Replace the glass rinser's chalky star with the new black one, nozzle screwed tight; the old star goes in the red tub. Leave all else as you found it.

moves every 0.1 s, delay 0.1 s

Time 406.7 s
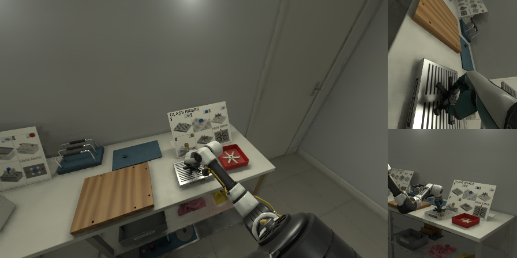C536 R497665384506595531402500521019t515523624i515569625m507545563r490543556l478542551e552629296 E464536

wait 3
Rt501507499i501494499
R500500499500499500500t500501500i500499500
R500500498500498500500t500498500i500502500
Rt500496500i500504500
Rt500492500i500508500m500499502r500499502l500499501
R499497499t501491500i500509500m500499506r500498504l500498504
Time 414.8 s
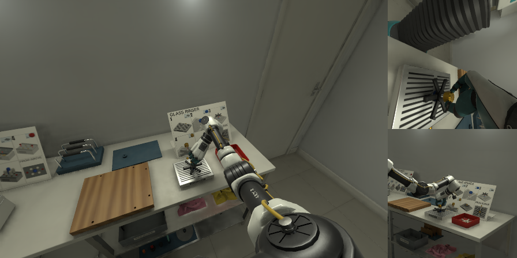C536 R498656383453587516468500405011t515528624i515564625m506545562r490542556l478542551e538608322 E464536

R500504497
R500504498
R500504498
hold
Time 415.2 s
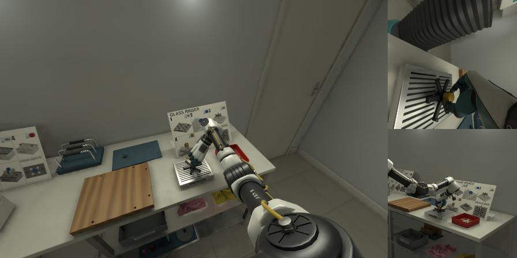C536 R497658383453587516468500405011t515528624i515564625m506545562r490542556l478542551e538609322 E464536

hold
R500500498500515499500t501519494i503482494r500501500
R499500497500530499500t501520494i503481494
R499500495500539500500
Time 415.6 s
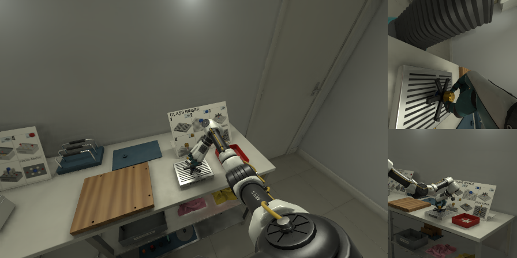C536 R498658383457587524452501412010t514529624i515565625m506545562r490543556l478542551e545613318 E464536

R498499495499544500500i504480493
R496499496498548498500
R495499497496551498500
R495499497495552498500
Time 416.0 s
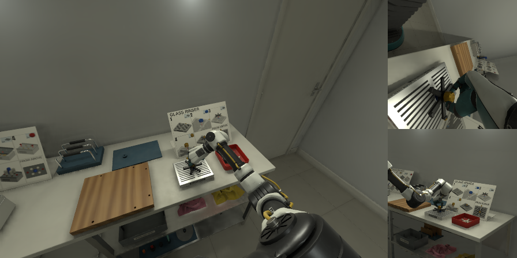C536 R497658383480589541410501456011t513529624i517564625m506545562r490543556l478542551e560620305 E464536

R495499498493553499500
R496499500491554500500t504520494
R496499501488555502500
R498498502485557505500
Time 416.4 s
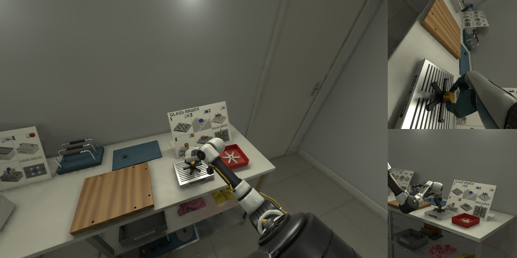C536 R497658383508594534403499524011t513529624i517564625m506545562r490543556l478542551e554629296 E464536

R499499503483560508500
R500499503484560513500t505520494i501481494
R502499502487560516500
R503499500491560519500
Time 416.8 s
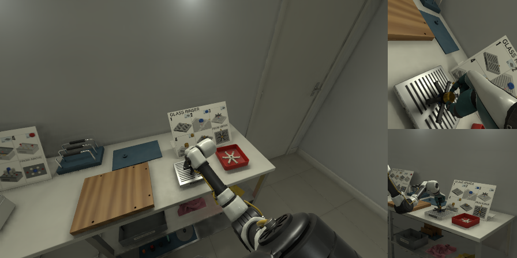C536 R497658384509599508440499580011t513529624i516564625m506545562r490543556l478542551e543632294 E464536

R504500499494560520500
R504500498498560521500
R503500496502559521500
R502501495507560521500
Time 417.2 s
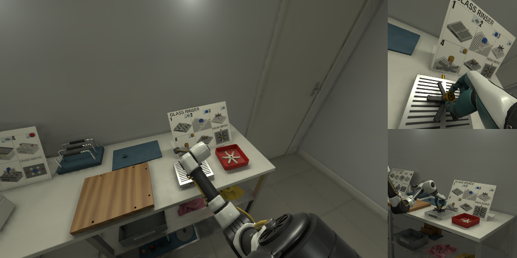C536 R497658384485599503515499599011t515529624i515565625m506545562r490543556l478542551e536635290 E464536

R501501494511560520500
R500501493514560516500
R498501494514561511500
R495501495511561505500
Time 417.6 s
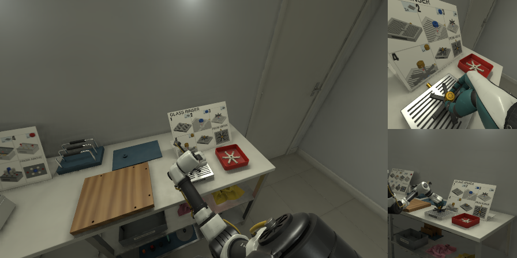C536 R498659383478589539587500550011t515529624i515564625m506545562r490543556l478542551e519637282 E464536

R494500497506560502500
R494500499503556500500
R495500500501549500500
R495500501500544500500
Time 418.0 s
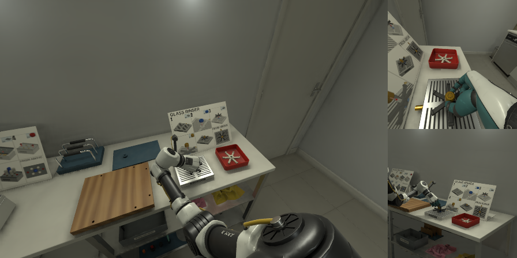C536 R497659383508586550599500485011t515529624i515564625m506545562r490543556l478542551e505630290 E464536

R497499500499531500500
R499499500499516500500
hold
hold
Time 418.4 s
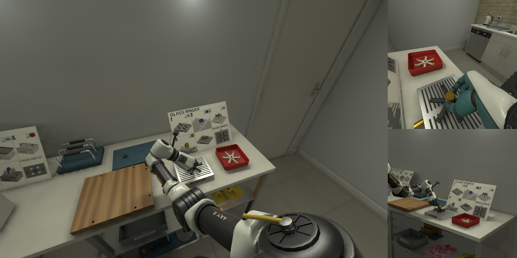C536 R497659383525586544588499452011t514529624i515565626m506545562r490543556l478542551e496617303 E464536

R500498498500500500500
hold
hold
hold
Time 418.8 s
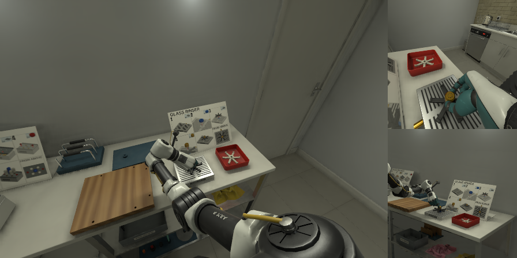C536 R497659383525586544587499452011t515529624i515565625m506545562r490543556l478542551e496617303 E464536

hold
R500499499500499500500t502510497i502490497
R500499499500497501500t500501500i500500501
R501499499500494501500t500498500i500502500
R501499499500490500500t500496500i500504500
R502500499500477500500t500492500i500507499m500500502r500499502l500499501
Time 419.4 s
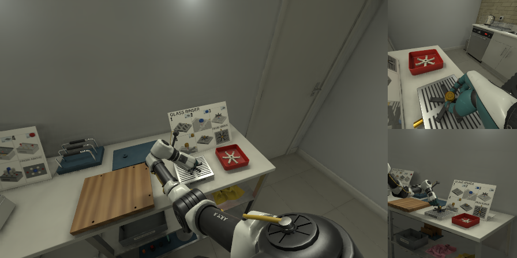C536 R497659383523587545589500455013t515527625i515567626m506545562r490543556l478542551e497619302 E464536

R503499498500464500500m500499507r500500504l501497503
R505498497500454500500t500496500m500499509r500498506l500499504
R505497498500447500500i500501500m500499507r500499503l500499503
R505497500497441498500m500500505r500500502l501499506
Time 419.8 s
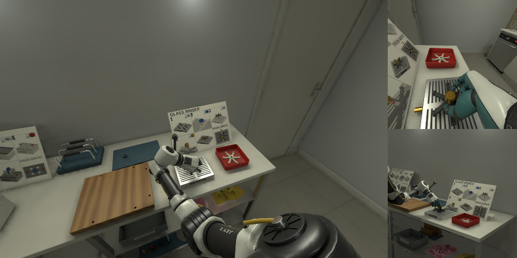C536 R497659383503587549600500494023t515520625i515573625m506543568r490542560l478540553e505630290 E464536

R504497502492439495500m500500503r500498503
R502496504488441491500
R500496505487442486500r500499503
R498497505488442482500m500500501r500500502
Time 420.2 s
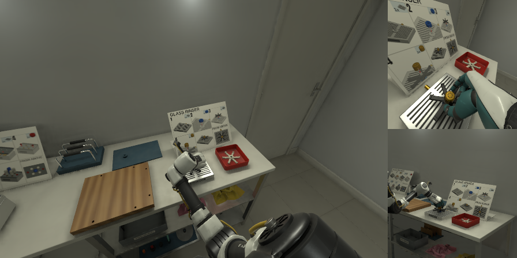C536 R497659384474592530575499566023t515520624i515573625m506543573r490540564l479539559e524637282 E464536

R496497503491442480500
R495497501495442478500
R495497500500442478500
R496498499504442479500
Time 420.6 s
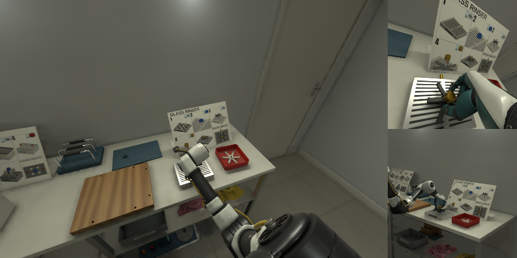C536 R497659384488599501507499600023t515520624i515573625m506543574r490540566l479539559e535635289 E464536

R497499497507442481500
R498499496511442482500
R499499495514441485500
R501499495516442489500
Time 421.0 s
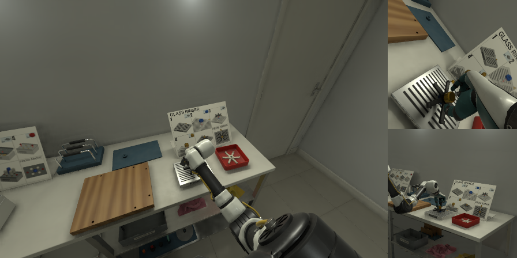C536 R497659383512599511434500576023t515520624i515573625m506543574r490540566l479539559e542632293 E464536

R502500495516443493500
R504501496514445496500
R504500497511447499500
R505499499508448501500
